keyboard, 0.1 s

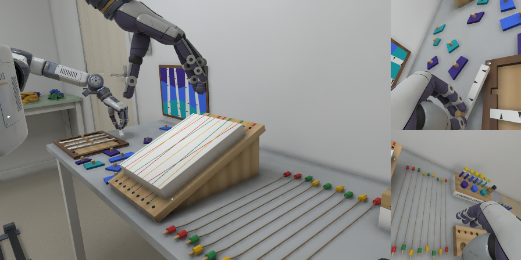R -56 66 511, 0 100 0, 97 0 24, 96, tips 15 -12 123, 21 106 124, 4 106 125, -13 107 122, -28 104 102. L -367 336 1349, 0 100 1, -95 0 31, 5, tips 15 -37 125, 24 -56 125, 6 -58 126, -10 -40 64, -22 -39 58. Base. Camera 397, -1 27 96, 100 5 0

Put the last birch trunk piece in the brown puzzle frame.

L> a10 s20 e10 x5
